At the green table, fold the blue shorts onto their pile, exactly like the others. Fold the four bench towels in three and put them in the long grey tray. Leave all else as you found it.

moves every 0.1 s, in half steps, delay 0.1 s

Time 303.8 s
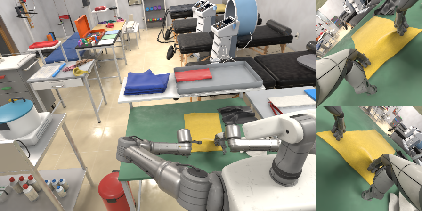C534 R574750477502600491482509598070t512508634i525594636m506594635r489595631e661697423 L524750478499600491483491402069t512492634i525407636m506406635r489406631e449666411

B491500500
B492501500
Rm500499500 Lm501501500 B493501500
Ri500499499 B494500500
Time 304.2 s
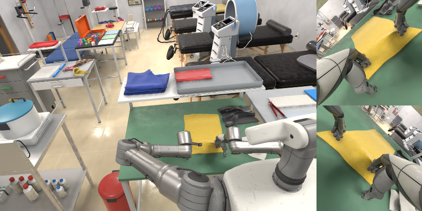C534 R574750473502600491482509598070t512508634i525593636m506594635r489595631e661697419 L523750474499600491483491402069t512492634i525407636m506407635r489406631e449667408

B495500500
B496500500
hold
hold
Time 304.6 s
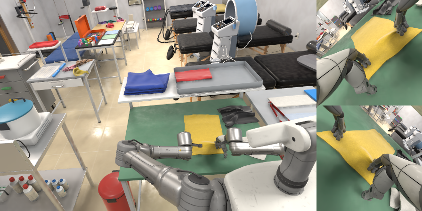C534 R574750472502600491482510598070t512508634i525593635m506594635r489595631e661697418 L524750472499600491483491402069t512492634i525407636m507407635r489406631e449667406

Ri500499501 B499501500
B498501500
Li500501499 B497500500
B496500500
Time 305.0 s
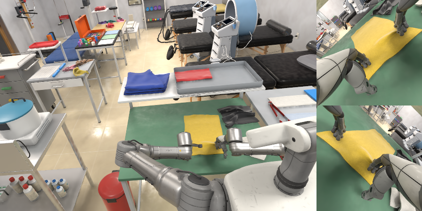C534 R574750471502600491482510598070t512508634i525594636m506594635r489595631e661697417 L523750472499600491483491402069t512492634i525407635m507407635r489406631e449667405

Ri499499500 Lm500500501 B495500500
B493500500
Li500500501 B492501500
Ri500499500m501499501 B492501500
